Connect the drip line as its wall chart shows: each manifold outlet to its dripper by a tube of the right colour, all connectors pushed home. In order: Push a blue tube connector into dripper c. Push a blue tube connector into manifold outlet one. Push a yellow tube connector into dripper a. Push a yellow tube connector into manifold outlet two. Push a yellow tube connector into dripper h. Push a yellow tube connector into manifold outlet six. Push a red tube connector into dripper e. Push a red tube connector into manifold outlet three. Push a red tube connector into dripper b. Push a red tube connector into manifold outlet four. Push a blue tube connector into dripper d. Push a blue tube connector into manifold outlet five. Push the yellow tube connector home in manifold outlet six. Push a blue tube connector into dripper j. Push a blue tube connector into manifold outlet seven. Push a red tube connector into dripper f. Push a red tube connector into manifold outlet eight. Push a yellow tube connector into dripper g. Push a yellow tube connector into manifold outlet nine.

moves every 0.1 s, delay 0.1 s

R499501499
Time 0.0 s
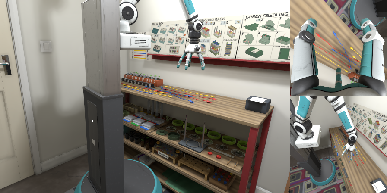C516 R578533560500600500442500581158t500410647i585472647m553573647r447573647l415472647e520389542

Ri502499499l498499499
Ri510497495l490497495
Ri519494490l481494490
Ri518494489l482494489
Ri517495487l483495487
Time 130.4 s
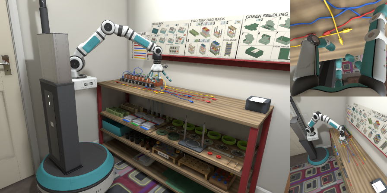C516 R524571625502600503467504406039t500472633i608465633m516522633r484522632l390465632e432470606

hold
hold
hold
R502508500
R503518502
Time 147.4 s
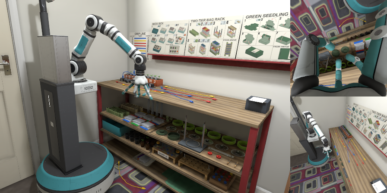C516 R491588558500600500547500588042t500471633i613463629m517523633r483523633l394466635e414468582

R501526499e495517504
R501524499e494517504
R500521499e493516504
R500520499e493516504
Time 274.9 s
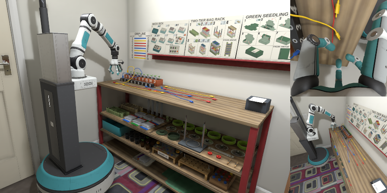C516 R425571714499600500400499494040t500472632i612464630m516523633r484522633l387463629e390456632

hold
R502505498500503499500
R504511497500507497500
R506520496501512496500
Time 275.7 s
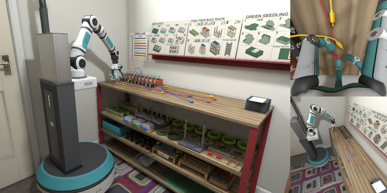C516 R430585712509600499403509524040t500472632i612464630m516523633r484522633l387463629e392459637

R505515497500509497500
R502507497500504498500
R501502498
hold
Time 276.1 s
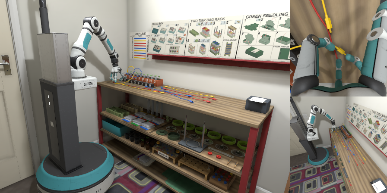C516 R432589711513599499406512532040t500472632i612464630m516523633r484522633l387463629e392460639

hold
R500503499
R500507499500501501500
R500512499500502501500
R500514498
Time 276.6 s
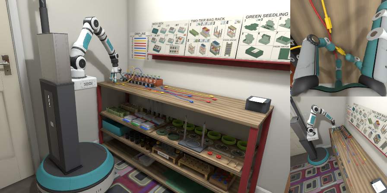C516 R432591711512599498406512533040t500472632i612464630m516523633r484522633l387463629e393462641

R499514498501501500500
R500512499
R501508499
R503505498
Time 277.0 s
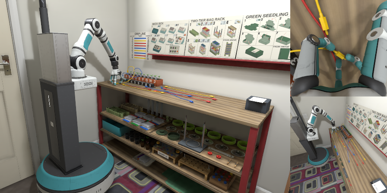C516 R431596711512599499407512535040t500472632i612464630m516523633r484522633l387463629e394463643

R505503498
R507501498
R509501497
R509501497r499500500
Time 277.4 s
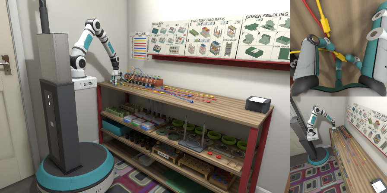C516 R434597711512599499407511534040t500472632i612464630m516522632r484522633l387463629e396464643

R507501498
R505502499
hold
hold
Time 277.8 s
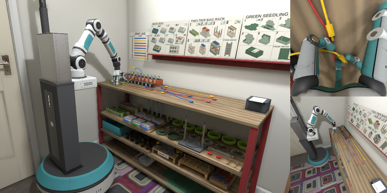C516 R436597711512599499407511535040t500472632i612464630m516522632r483523633l387463629e397464644

hold
R502501498
R503501498r501500500
R504501498
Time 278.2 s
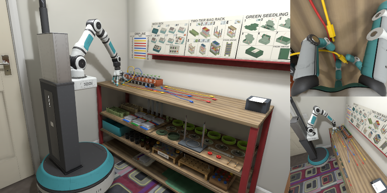C516 R437597711512599499407511534040t500472632i612464630m516522632r483523633l387463629e397464643

R505501497
R505501497m501501501
R504501498
hold
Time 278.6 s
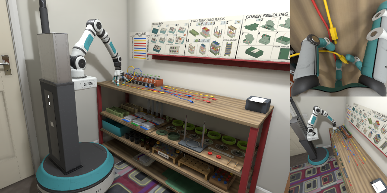C516 R438597710512599499407511535040t500472632i612464630m516523632r484523633l387463629e398464643

Rm501500501
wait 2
Rt500503500i501500499m498497500r502497500
Rt500505500m497496500r503496500
Rm497496500r503496500
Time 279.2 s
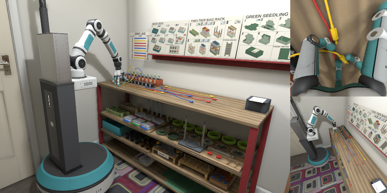C516 R439597710512599499407511535037t500474632i611464631m516522632r485522633l387463629e398465643

Rt500504500i502499498m497496500r503496500
R500501498t500504500m497496500r500500499
Rt500504500m497496500
Rt500500499m499499499r502498499
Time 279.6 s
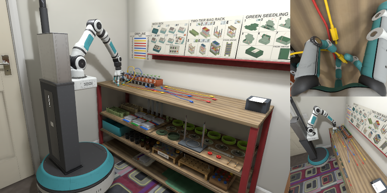C516 R439597710512599499407511535028t500479632i612464630m513517633r486519633l387463629e398465643

Rt500504497i498500501m497496497r505494497l502501502
Rt500508494i495502504m494494494r508491495l505502505
Rt500509494i493502506m493493494r508491494l507503506
Rt500506496i495502504l507502506
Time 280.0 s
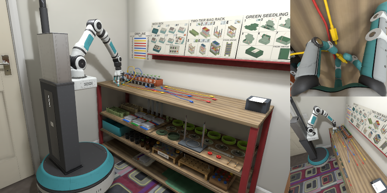C516 R439597710512599499407511535018t500485628i606465635m512513630r488514630l390464632e398465643

Rt500502499i496501503m495497498r506496497l506502505
Rt500494506i506498495m500505504r501503503l493498494
Rt500493507i508498493m500506505r501504504
Rt500493506i508498493m499506504r502504503
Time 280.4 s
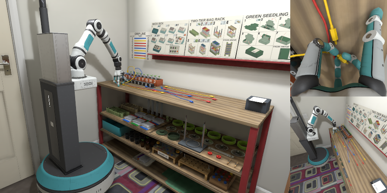C516 R439597710512599498407512535017t500485629i604466637m513511630r488512631l395466636e398465643

Rm497505502r503503501
Rt500500499i503499497
R499502499t500502498m496504501
R498501498r504501499
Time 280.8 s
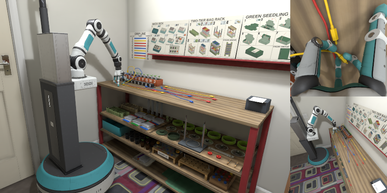C516 R439597710512599499407511535024t500479634i608465634m513515633r487516634l387464629e398464643

R495501496i502499498m496503500
R492501494
R488500493r505500498
R487500492i503499497m496502500
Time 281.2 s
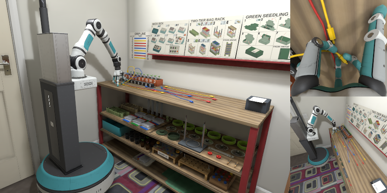C516 R436597709512599499407512535024t500481633i607465635m512516634r487516634l387463629e396463642

R487501491m495501499
R488501492r506499498
R491501494m495500499r506499497
R496501496
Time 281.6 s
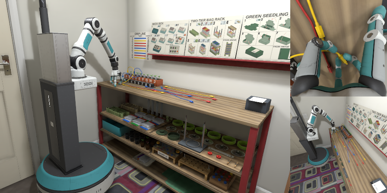C516 R430597706512599499407512535024t500481633i606466635m512517634r487516634l387464629e394461640

R499501498m495500498
Rm495500498r507498496
hold
Rm494499498
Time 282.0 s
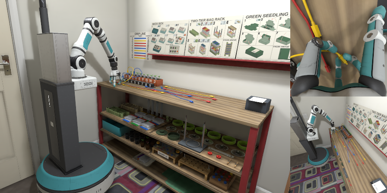C516 R430597706512599499407512535024t500481633i606466636m512516633r488516633l387463629e393461640

Rt500497500m496503499r505501497
Rt500493499m499506498r502505497
Rt500491499m502510498r500509497
Rt500492500m503511498r498510498
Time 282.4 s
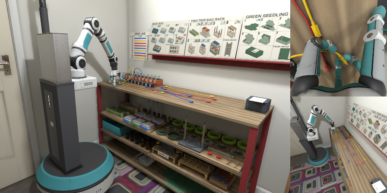C516 R430597706512599499407512535031t500476632i606466636m513520632r487519631l387463629e393461640

Rm503509499r497508499
Rm503505500r497505500
Rm503499501r497500502
Rm502496501r497497502
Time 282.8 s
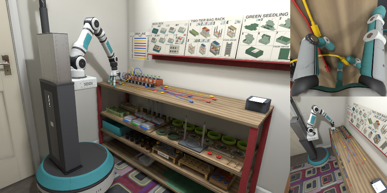C516 R430597706512599499407512535048t500470633i606466636m517529631r484528630l387463629e393461640

Rr498497502
Rm500497501
hold
Rm500499501
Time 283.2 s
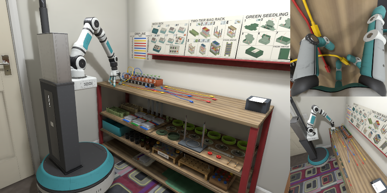C516 R430597706512599499407512535046t500470633i606466636m518525632r482525632l387463629e393461640

Rm500499501
hold
hold
hold
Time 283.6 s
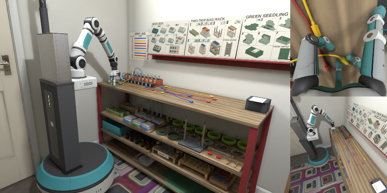C516 R430597706512599499407511535045t500470633i606466636m518524633r482525633l387463629e393461640

Rm501501501
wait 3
R500501499500499501500
R500501500500497502500
R501501501500495503500m501502501
R501502501500493503500
R500502501500494503500
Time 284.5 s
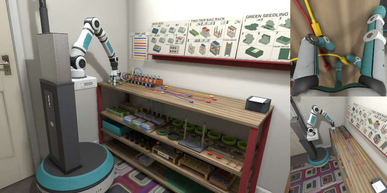C516 R430597707509600499405508529045t500470633i606466636m519524633r482525633l387464629e395462641

R500502501500495503500i507498493m499499500r501498500
R500502500500497502500t500503500m496496500r503496500
R501502499t500507500m494493500r505493500
R500502499m493492500r506492500
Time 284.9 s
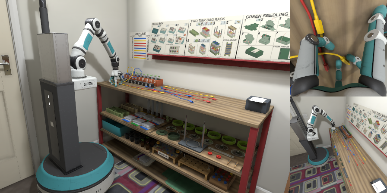C516 R430598707505600499403505523043t500470633i607465634m517523632r483524633l387464629e395462641

Rt500506500m497496500r503496500
Rt500505500m497497500r500501500
Rt500504500
Rt500500499i504498496m498499499r502499499
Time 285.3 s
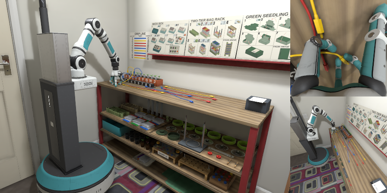C516 R430598707505600499403505523027t500479633i608465633m513517632r486518632l387464629e395463641

Rt500502496i502499498m497497497r504495497l502501502
R500499499t500505495i499500501m495495496r506492496l506502505
R500495499t500507495i496502504m494494495r507493495l507502506
R500488498i495502504m494495495r506495496l506502505
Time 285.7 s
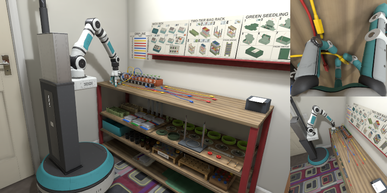C516 R430598707505600499403505523022t500482629i608465634m512514631r487515631l390464631e395463641

R500482498t500504499i495502504m494495496r507496497l506502505
R500479499t500503500i495501503m494497497r506497498l506502505
R500480499t500502500i496501503m494497498l506502504
R500484499t500496504i511496491m499503502r501504502l490497491
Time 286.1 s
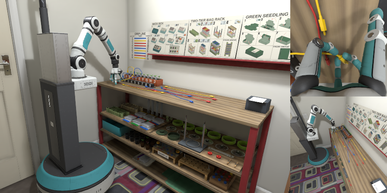C516 R429589707505600500403505523016t500485629i601467639m513511631r488512630l398467638e393459636

R501489499t500495504m499504502r501504502
Rt500495504m498504502r502504502l490497492
Rt500499501m497503501l496498496
Ri503499497m496502500r503502501
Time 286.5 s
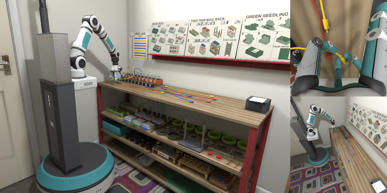C516 R430586707505600499403505523024t500480633i610464631m514515634r487516633l388464630e392458635

R500500498m495501499r503501500
Rl497499497
R501497500501498498500m495500498r504500499l496499496
R502493503502496495500m495499498r504499498
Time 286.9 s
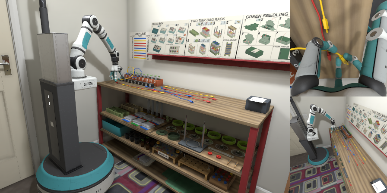C516 R430585707506600500403506523025t500481633i611464631m513517635r487517634l390464632e392458635

R502486507503494489500m495499497r505499498
R504479511505491484500m495498496r505498497l496499496
R506474516508489480500
R506472520509487479500m494498497r506498497
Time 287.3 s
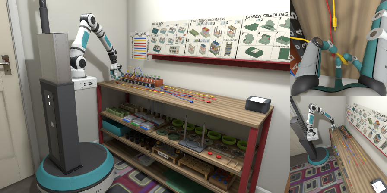C516 R432578712524597507404523513024t500481633i611464631m512517633r487516634l389464631e386454630

R506472524509486479500m494498497
R508475528509486479500r506499497l497499497
R510479532508486478500m494497497r506499497
R512485535507486478500
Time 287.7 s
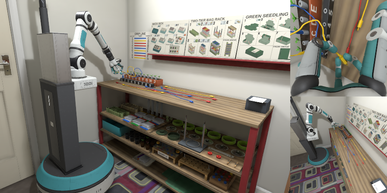C516 R436566724550583526414552498023t500481633i611464631m512516633r488515633l389464631e382453628

R514493536505486478500m493497497r507499497l498499498
R516501536504487478500
R519508535503489478500m493497497
R522515532503490478500l500500499
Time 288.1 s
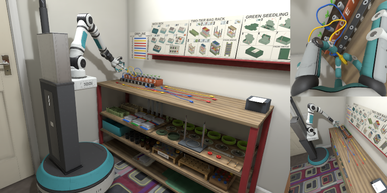C516 R443563741566562541437576486023t500481633i611464631m512516633r488515633l387463629e384459639

R524521528504491479500m492497496
R522523522504492484500r508500497
R519521516503495489500
R514516508502497493500l498499498
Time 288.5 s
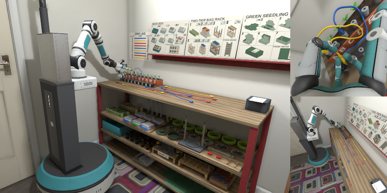C516 R452571753574542552461590483022t500481633i611464631m512515633r488515632l391464632e389470653

R508510502l498499498
R504504499m491497496
Rr509500498l496499496
hold
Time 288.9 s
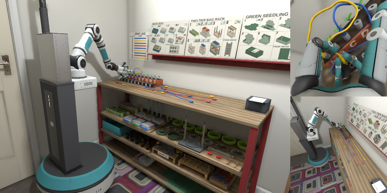C516 R455574755575539554465592483022t500481633i611464631m512515633r488515632l391464633e390472656

Rm491498495r509500497
Rl498499498
hold
R501501498r510501497
R500505497t500501499l496499496
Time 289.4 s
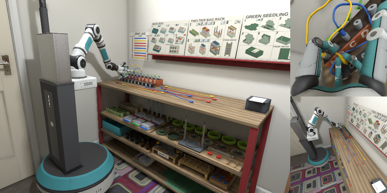C516 R455574755575539554465592483022t500481633i611464631m512515633r488515633l392464633e390472656

R500509497m490498495
R500510497
R500510496
R500508497r510501497
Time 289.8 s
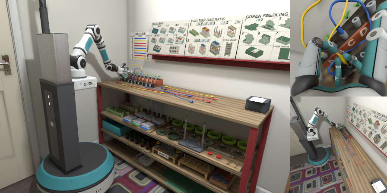C516 R455578754575538554465592483022t500481633i611464631m512515633r488515633l391464633e391474657

R500506498
R500505499r511501497
R500505498
Rm489498495
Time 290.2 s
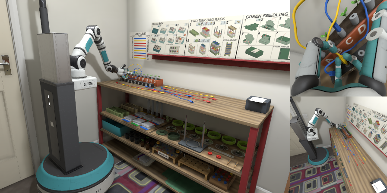C516 R455580754575538554465592483021t500481633i611464631m512514633r488515633l391464633e391475658

Rm489499495r511502497
hold
hold
R499502497500501502500m488500495
R498502496500502504500
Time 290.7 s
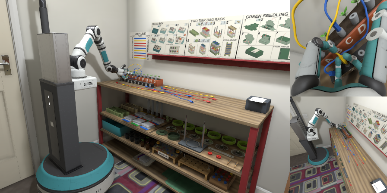C516 R455580754575539553464592483021t500481633i611464631m512514632r488514632l391464633e391475658

R497502495500501505500r511503497
R496502495500501505500
R496503495500502505500m488501495
R496503495500502505500r512503497
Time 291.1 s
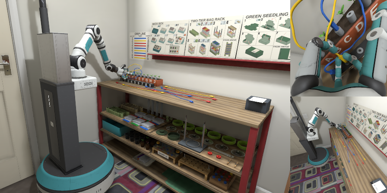C516 R454580753574544551457589485021t500482632i611464631m512514632r488514633l391464633e391473657

R496503495500501505500m488501495
R496504495499501506500t500500501r512503497
R497505495499501506500m487502496
R498504496500501505500m488503497
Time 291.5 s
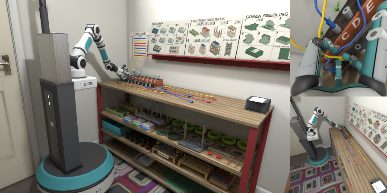C516 R452581751571550550450585485021t500482633i611464631m511513631r488516634l391464633e390472655

R499504498m488503498
R499505499m489504498r513501495
R501506500
R503506500m489505499
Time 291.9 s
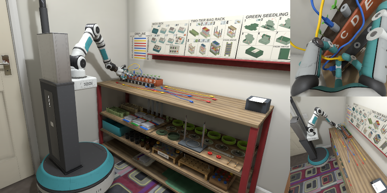C516 R452582752570551550448585486020t500482633i611464631m510512630r488516633l391464633e391472655

R503506497m489506500r513501495
R502506496m489508501
Rr514500495
R501506498m491510502r515501494
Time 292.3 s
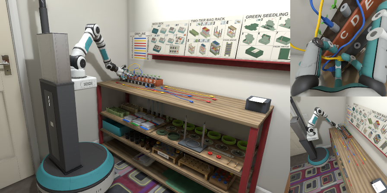C516 R452582752570551550448584486019t500482633i611464631m509511630r487516633l391464633e391472655

hold
R501506498500500500500m491511503r516500494
Rm491512504
Rm492513504
